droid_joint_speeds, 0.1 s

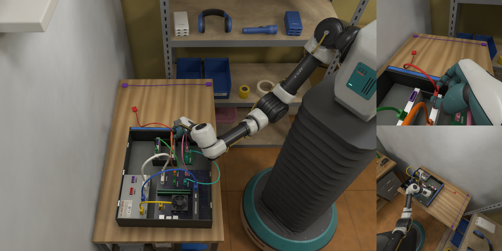R joints 29 4 61 -46 -91 141, 528 -424 134, 45 -38 -81, -65 -76 -1, 8, tips 15 31 124, 15 64 125, 7 45 63, -10 43 56, -22 42 50. Torso joints 445. Base. Camera 941 209 1215, -36 -47 -81, -79 62 0

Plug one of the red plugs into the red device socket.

[0.01, -0.02, -0.11, 0.00, 0.01, 0.09, 1.00, 0.000, 0.000, 0.000, 0.000, 0.000, 0.000, 0.000, 0.000, 0.000, 0.000, 0.000, 0.000, 0.000, 0.000, 0.000, 0.000, 0.000, 0.000, 0.00]
